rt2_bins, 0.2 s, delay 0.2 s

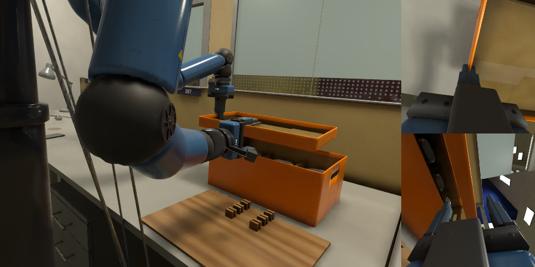R 428 -151 234, 100 -1 0, 0 0 100, 75. L 598 100 242, 0 1 -100, 7 -100 -1, 3. Base. Camera -203 -524 387, 73 65 -21, 68 -74 5

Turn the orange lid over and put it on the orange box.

0 128 128 128 128 128 128 51 129 119 128 129 128 124 254 128 128 128
